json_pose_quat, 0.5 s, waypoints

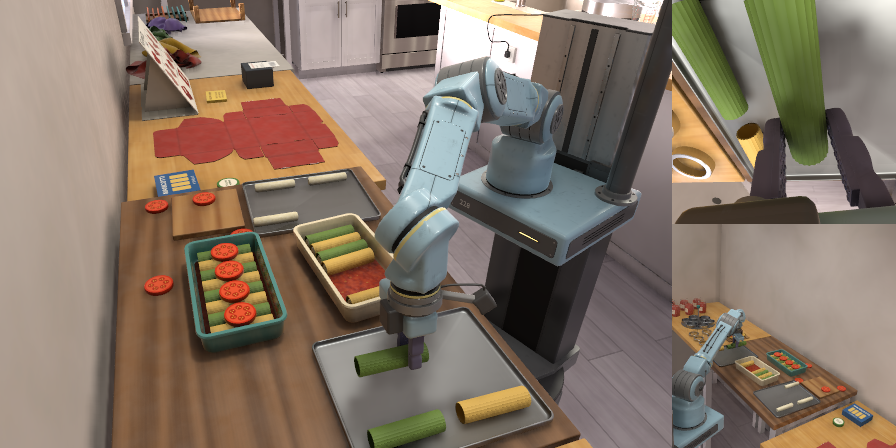R 705 295 77, 4 12 -99, -36 -93 -13, 29. Camera 1093 632 616, -51 -67 -54, -79 61 0
{"arm": {"position": [0.705, 0.295, 0.077], "rotation": [0.064, -0.981, 0.182, -0.010], "gripper": 0.029}}

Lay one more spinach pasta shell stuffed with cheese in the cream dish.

{"arm": {"position": [0.634, 0.212, 0.080], "rotation": [0.069, -0.981, 0.181, -0.010], "gripper": 0.027}}
